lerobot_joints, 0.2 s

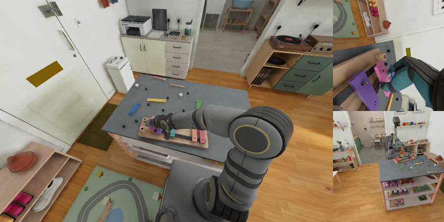R joints 2 19 53 128 -13 -4 -54, 343 342 80, 49 10 -86, -18 98 1, 14, tips 12 21 104, 12 58 105, 5 38 54. Torso joints 515. Base. Head 15 52. Camera 29 161 664, 58 17 -79, 26 -97 -1
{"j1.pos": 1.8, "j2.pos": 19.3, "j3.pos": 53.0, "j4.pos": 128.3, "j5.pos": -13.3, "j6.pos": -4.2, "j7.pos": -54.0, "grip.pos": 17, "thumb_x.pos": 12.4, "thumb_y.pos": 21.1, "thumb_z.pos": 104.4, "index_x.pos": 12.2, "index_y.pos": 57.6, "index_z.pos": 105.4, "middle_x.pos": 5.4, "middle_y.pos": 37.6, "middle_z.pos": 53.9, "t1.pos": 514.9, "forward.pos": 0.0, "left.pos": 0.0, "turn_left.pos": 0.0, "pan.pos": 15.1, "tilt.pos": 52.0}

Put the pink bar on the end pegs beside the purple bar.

{"j1.pos": -0.7, "j2.pos": 19.9, "j3.pos": 50.4, "j4.pos": 128.4, "j5.pos": -12.9, "j6.pos": -5.4, "j7.pos": -54.6, "grip.pos": 0, "thumb_x.pos": 12.7, "thumb_y.pos": 27.9, "thumb_z.pos": 103.1, "index_x.pos": 13.1, "index_y.pos": 51.1, "index_z.pos": 104.1, "middle_x.pos": 5.4, "middle_y.pos": 37.6, "middle_z.pos": 54.1, "t1.pos": 514.9, "forward.pos": 0.1, "left.pos": -0.2, "turn_left.pos": 0.0, "pan.pos": 15.0, "tilt.pos": 52.0}
